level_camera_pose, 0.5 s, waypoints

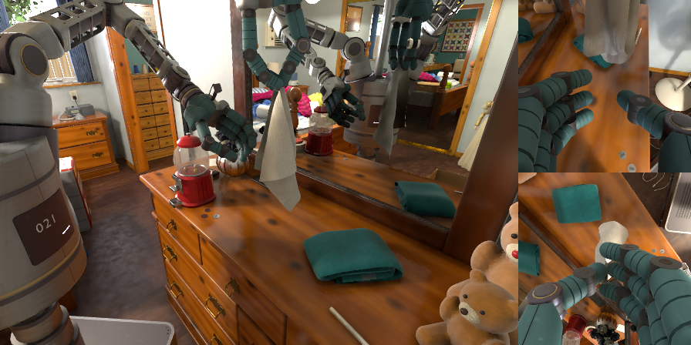R 45 73 704, 14 99 0, -99 14 0, 0, tips 0 -11 232, 37 5 233, 0 16 237, -37 2 232. L -69 313 838, 64 57 -52, -63 0 -78, 38, tips 0 35 232, 37 -32 234, 0 -32 234, -37 -32 234. Camera 562, 0 42 91, 100 1 0
R511518426514599500401514500000t500500500i500500500m500500500r500500500 L483578460564557448437500422038t500500500i500500500m500500500r500500500

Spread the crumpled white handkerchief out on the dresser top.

R513518427512599492417514554000t500510496m500488495 L487578460565558451440499420039t500501500
